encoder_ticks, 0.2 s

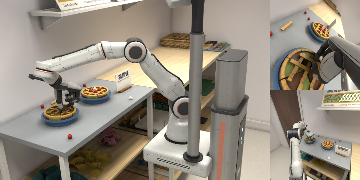R joints -35 32 73 -72 121 86, 598 223 908, 1 -2 -100, 0 -100 2, 0, tips 24 52 154, 26 80 157, 10 64 89, -15 61 79, -31 59 72. Torso joints 365. Base. Camera -468 1327 1564, 48 -80 -35, -86 -50 -4
1649,2410,2879,1227,3420,3025,0,24,52,154,26,80,157,10,64,89,-15,61,79,-31,59,72,365,0,0,2048

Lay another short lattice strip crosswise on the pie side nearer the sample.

1653,2424,2857,1216,3453,2986,1,24,59,152,27,73,153,9,64,89,-15,61,79,-30,59,72,365,0,0,2048
